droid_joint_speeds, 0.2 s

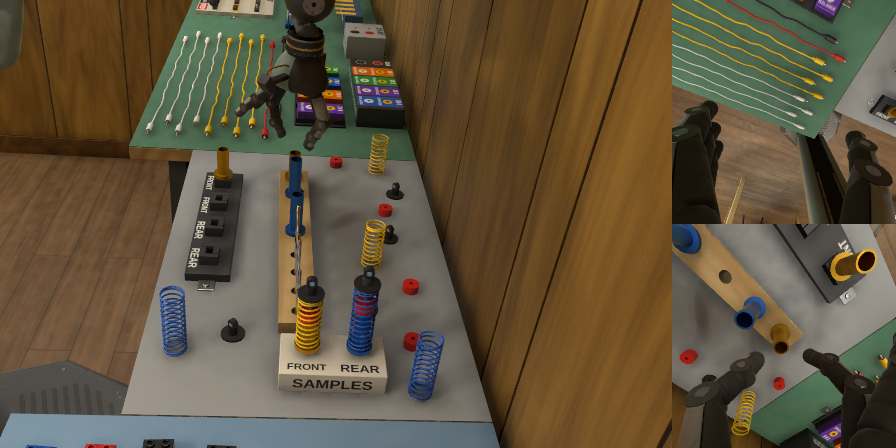R joints 106 17 -119 97 -62 15 44, 518 -65 926, -3 5 -100, -57 82 6, 40, tips 0 -30 145, 23 103 129, 0 28 147, -23 103 129. L joints 140 49 -130 123 -74 26 -114, 445 276 1079, 0 0 -100, 0 -100 0, 126, tips 0 76 145, 23 -74 147, 0 -74 147, -23 -74 147. Torso joints 750. Base. Camera 153 -1054 1451, 35 76 -55, 93 -37 8

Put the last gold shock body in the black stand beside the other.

[-0.01, 0.00, -0.01, -0.02, 0.00, 0.00, -0.02, 0.68, 0.000, 0.000, 0.000, 0.000, 0.000, 0.000, 0.000, 0.000, 0.000, 0.000, 0.000, 0.000, 0.00, 0.00, 0.00, 0.00, 0.00, 0.00, 0.00, 0.00, 0.000, 0.000, 0.000, 0.000, 0.000, 0.000, 0.000, 0.000, 0.000, 0.000, 0.000, 0.000, 0.000, 0.000, 0.000, 0.00]
